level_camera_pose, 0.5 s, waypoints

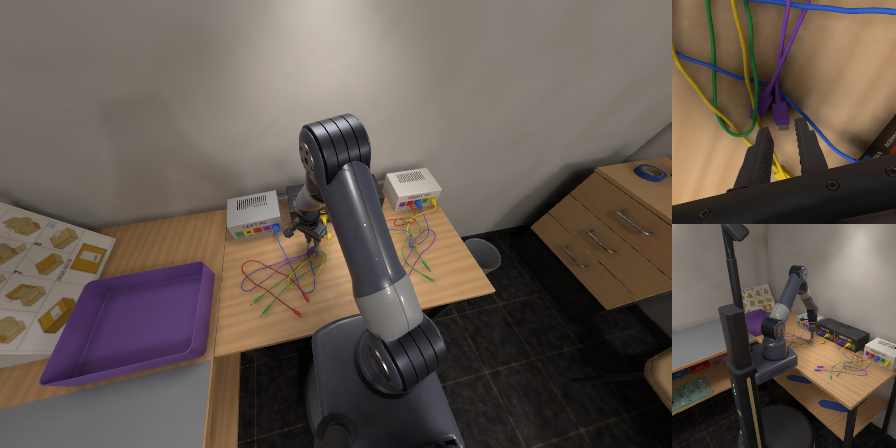R -88 725 464, 0 100 0, -83 0 56, 25. Base. Head -12 53. Camera 770, 0 80 61, 100 0 0
R478681366500600500417500556025 B500500500 E500500

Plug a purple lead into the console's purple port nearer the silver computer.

R479684367500600500426500567025
